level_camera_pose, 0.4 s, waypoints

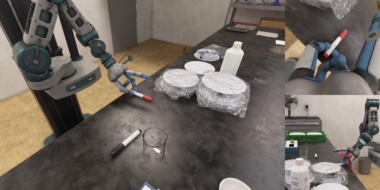R -55 446 634, 61 71 -35, -45 -5 -89, 10, tips 0 -21 159, 126 0 136, 0 8 156, 23 0 98. Camera 465, -1 59 80, 100 1 0
R486612409561571465455495411010t500500500i500500500m500500500r500500500

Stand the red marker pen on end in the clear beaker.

R489597404558574466464485408000t500512495m500489492r499500501
